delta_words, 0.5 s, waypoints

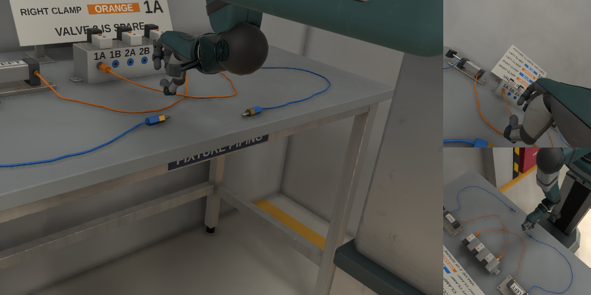R -89 277 850, -38 83 41, -39 -54 74, 15, tips 17 26 106, 17 68 107, 7 44 74. Camera 358, 4 43 90, 100 -9 0

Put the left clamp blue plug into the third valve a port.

R right 9 down 2 near 14 tipaway 11 ccw 4 tipright 4 close 1t500500500i501501500m500500500
